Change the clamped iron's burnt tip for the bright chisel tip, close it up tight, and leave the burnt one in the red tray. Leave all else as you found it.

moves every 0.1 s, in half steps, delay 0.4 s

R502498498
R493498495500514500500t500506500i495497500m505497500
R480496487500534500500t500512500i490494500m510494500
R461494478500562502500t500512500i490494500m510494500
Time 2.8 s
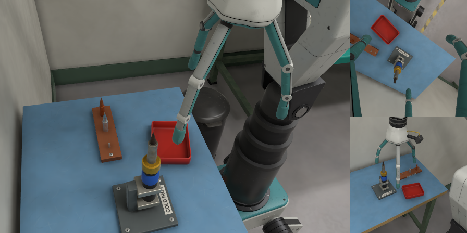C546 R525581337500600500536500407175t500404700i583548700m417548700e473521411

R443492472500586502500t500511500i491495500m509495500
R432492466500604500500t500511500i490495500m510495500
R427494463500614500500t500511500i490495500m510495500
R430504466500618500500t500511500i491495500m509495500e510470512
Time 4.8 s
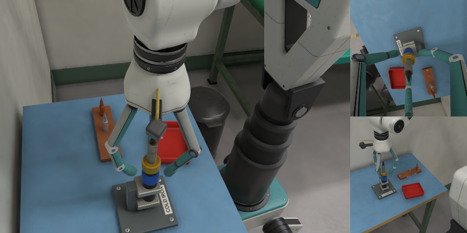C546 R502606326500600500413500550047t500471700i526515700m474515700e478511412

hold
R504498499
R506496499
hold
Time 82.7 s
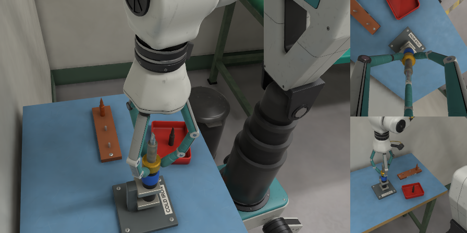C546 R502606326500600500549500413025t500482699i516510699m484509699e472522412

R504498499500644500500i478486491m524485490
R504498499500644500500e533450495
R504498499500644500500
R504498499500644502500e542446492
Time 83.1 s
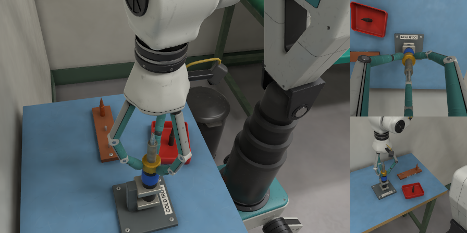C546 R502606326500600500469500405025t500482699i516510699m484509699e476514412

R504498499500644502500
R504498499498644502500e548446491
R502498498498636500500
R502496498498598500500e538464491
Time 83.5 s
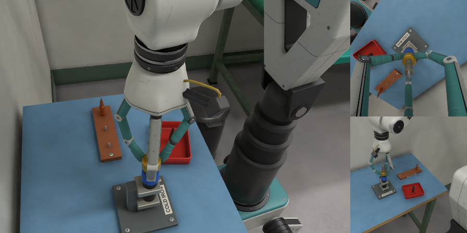C546 R502606326500600500409500458025t500482699i516510699m484509699e481506411

R502498498500556500500
hold
hold
hold
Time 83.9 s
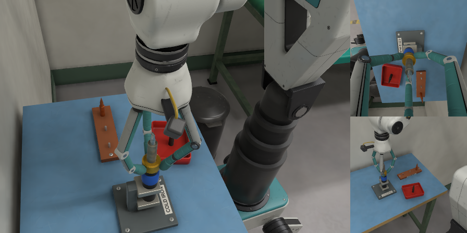C546 R502606326500600500406500535025t500482699i517510699m484510699e489497409

hold
R502498498500494500500t500509497i488493496m512492495
R502498498500480500500t500501500i500500501m500500501
R502498498500442500500t500499500i501500500m499501500
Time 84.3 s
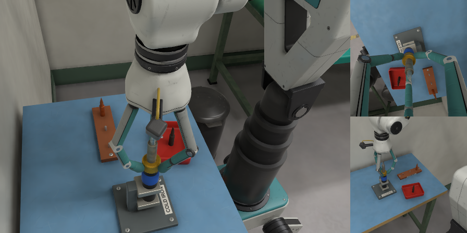C546 R502606326500600500413500550025t500482699i517509699m484509699e492494409

R504498501500400500500t500498500i502500500m499501500e458540512
R502498500500370500500t500498500i502500499m499501499
R502498500500356500500t500497500i502501500m499501500e450556513
R502498498500352500500i502501500m498502500
R502500498500350500500t500498500i502501500m498502500e456558508
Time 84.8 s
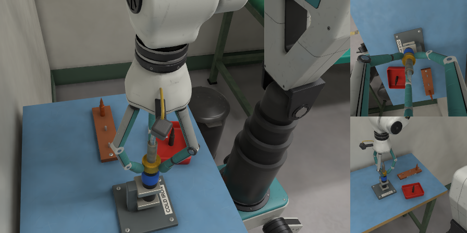C546 R502606326500600500408500539028t500481699i518511700m482510700e491495409

R502500498500350500500t500498500
R502500500502350500500m498501500
R502498500502350500500t500498501m499500500e467556503
R502498498500350500500
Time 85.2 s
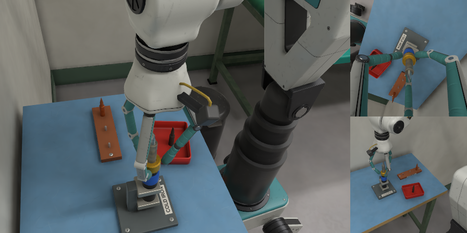C546 R502606326500600500407500464033t500478699i520512699m481511699e483504411

R502498498500350500500e475548502
R504500499500350500500
R504498499500350502500e482542499
R502498498500350502500
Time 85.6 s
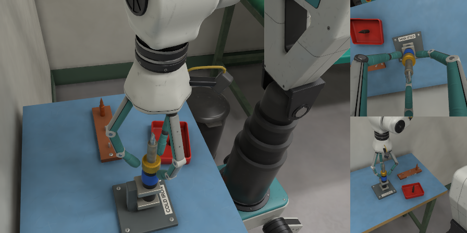C546 R502606327500600500467500406037t500475699i521512699m478513699e476514412

R502498500502350500500e484538502
R502498498502350500500
R502498498502350500500
R502500498500350500500e488540498
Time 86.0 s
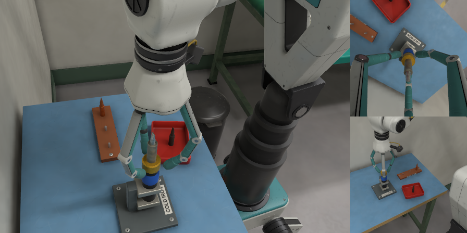C546 R502606326500600500550500413037t500475700i521512699m478513699e472521412

R502500500500350500500
R502498498500350500500
R504498501500350500500e492532497
R502498498500348500500
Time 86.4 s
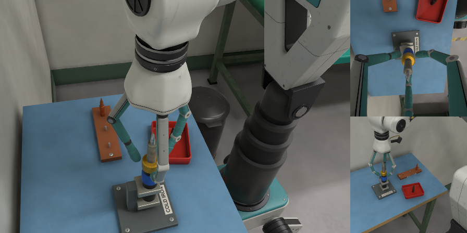C546 R502606326500600500598500481037t500475700i521512699m478513699e470528412

R502500498500348500500
R502498498500350500500e494530497
R504498499500350500500
R502498498500358500500
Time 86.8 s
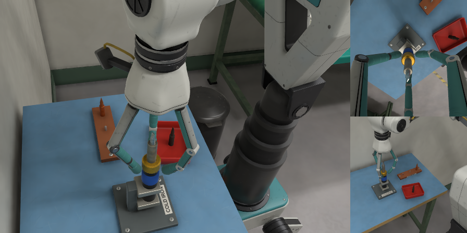C546 R502606326500600500579500562037t500475700i521512699m478513699e468534412

R502498500500398500500
R502500500500444500500
hold
hold
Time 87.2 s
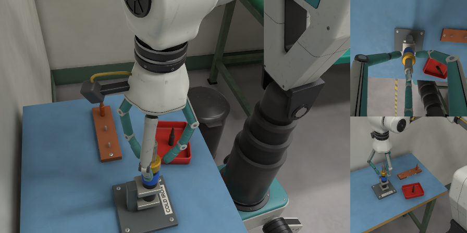C546 R502606326500600500504500600037t500475700i521512699m478513699e468539411

R502498498500498502500
hold
hold
R504498499500502500500t500506500i496498500m504498500
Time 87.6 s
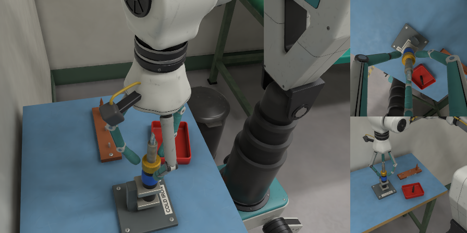C546 R502606327500600500461500592037t500475700i521512699m478513699e467542411

R504496499500504500500
R502496498500510500500t500506500i496498500m504498500
R502498498500516500500t500501500i500500501m504498500e502490500
R502498498500534500500t500506498i493496498m506496498
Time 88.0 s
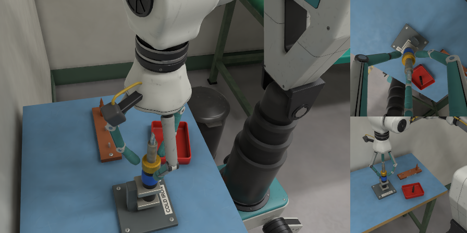C546 R502606326499600500460500591037t500475700i521512699m478513699e467542411

R502498500500556500500t500510496i487493495m511493496
R502498500500588500500i488493496m509494497
R502498500500614500500t500510497i486493495m511493496
R502498500500632500500t500512497i484492495m513491495e503474505
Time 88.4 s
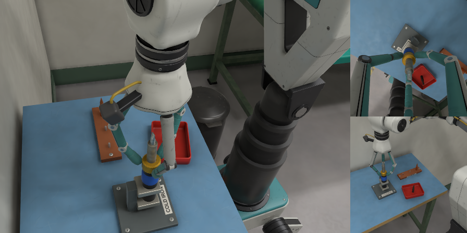C546 R502606326500600500464500593029t500480700i519511700m482511700e467541411

R502498498500640500500t500513496i483492494m514490494
R502498498500644500500t500515495i481492493m515490494
R504498501500644500500t500516495i480491492m517489493e505470505
R504498501500644500500
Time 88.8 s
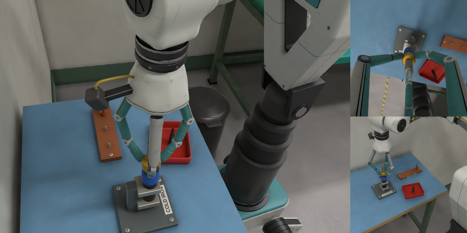C546 R502606326500600500506500600026t500481699i518509699m484510699e468539411

R504498501500644502500
R504498501500644500500i479490492m519488492e510466501
R504498499500644500500t500518494i477488491m521487491
R504498499500644500500t500519494
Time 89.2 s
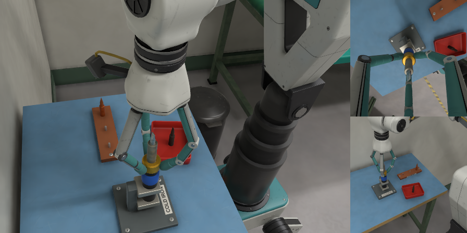C546 R502606326500600500576500564025t500482699i517509699m484510699e468534412

R504498499500644500500e514462502
R504498499500644500500
R504496499500644500500
R504498499500644500500e516462498
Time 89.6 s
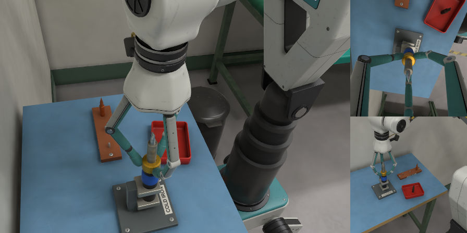C546 R502606326500600500599500488025t500481699i517509699m484509699e470528412

R504498499500644500500
R504498499500644500500e522454499
R504498499500644500500
R504498499500644500500
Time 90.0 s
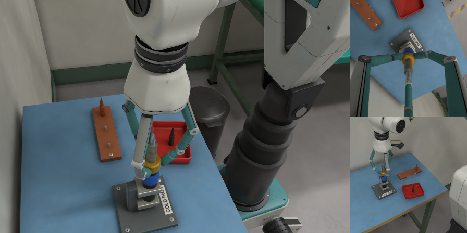C546 R502606326500600500558500419024t500482699i516509699m484509699e472522412

R504498499500644502500e529452496
R504498499500644502500
R504498499498644502500e535448495
R502498498498644500500t500517494m522485490
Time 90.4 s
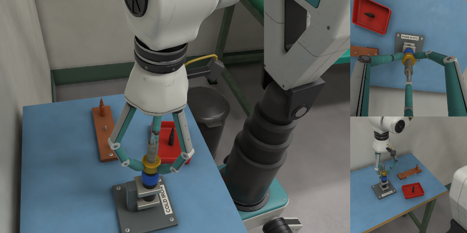C546 R502606326500600500480500402024t500482699i516509699m484510699e476515412

R502498498498644500500e542448492
R502498498500646500500
R502498498500638500500
R502498498500598500500e538464489
